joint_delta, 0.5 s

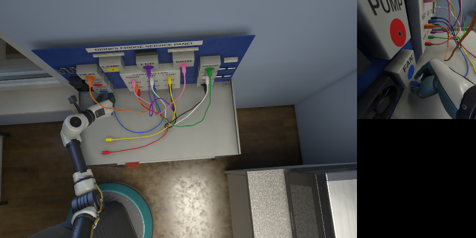R joints 22 4 61 -50 -65 137, 569 -402 38, 65 -21 -73, -31 -95 0, 10, tips 15 29 125, 15 64 125, 6 44 75, -10 40 66, -22 39 59. Torso joints 440. Base. Camera 142 -557 1270, 16 -7 -98, -41 -91 0

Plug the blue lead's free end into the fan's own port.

R484519470506576504500t500501500i500500501m500500500r500500500l500500500 B500500500
